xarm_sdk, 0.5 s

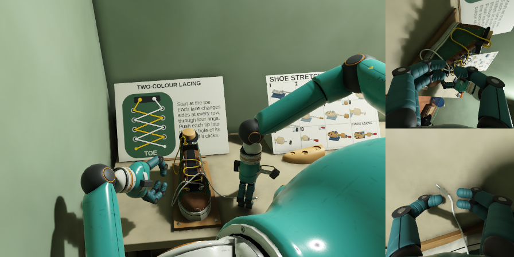R 461 -169 -1, 1 0 -100, -62 78 -1, 23, tips 0 -21 129, 12 19 130, -12 19 130. L 545 62 118, 37 -78 -50, 27 -43 86, 13, tips 0 16 130, 12 -15 131, -12 -14 131. Base. Camera -125 320 613, 79 -42 -44, -49 -87 -5
right.set_servo_cartesian([460.9, -169.5, -1.1, -179.5, 0.5, -141.6])
right.set_gripper_position(154)
right.move_thumb(0.0, -20.6, 129.3)
right.move_index(11.5, 19.5, 130.0)
right.move_middle(-11.5, 19.1, 130.2)
left.set_servo_cartesian([545.2, 61.7, 117.6, 120.3, 3.0, 27.4])
left.set_gripper_position(87)
left.move_thumb(0.0, 15.6, 129.8)
left.move_index(11.5, -14.5, 130.5)
left.move_middle(-11.5, -14.2, 130.6)
base.move(0.0, 0.0, 0.0)

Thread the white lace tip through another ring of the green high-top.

right.set_servo_cartesian([461.3, -169.8, -3.3, -179.4, 0.5, -141.6])
right.set_gripper_position(73)
right.move_thumb(0.0, -15.6, 130.1)
right.move_index(11.5, 11.8, 130.7)
right.move_middle(-11.5, 11.1, 130.9)
left.set_servo_cartesian([545.5, 61.5, 117.7, 120.3, 3.0, 27.4])
left.set_gripper_position(89)
left.move_thumb(0.0, 15.4, 129.7)
left.move_index(11.5, -14.6, 130.5)
left.move_middle(-11.5, -14.6, 130.3)
base.move(0.1, -0.1, 0.0)
